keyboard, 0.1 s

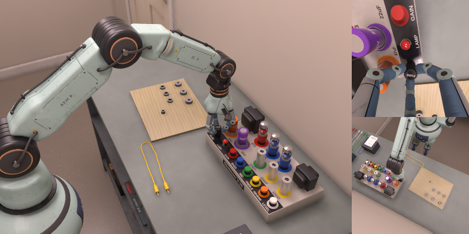R 110 860 927, 1 100 -2, -96 2 29, 22, tips 0 -18 147, 17 10 147, -17 10 147. Base. Camera 951, -3 66 75, 100 4 0

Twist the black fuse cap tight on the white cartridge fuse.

> e4 x16 thumb 0 4 -2 index -5 -3 -3 middle 5 -2 -2
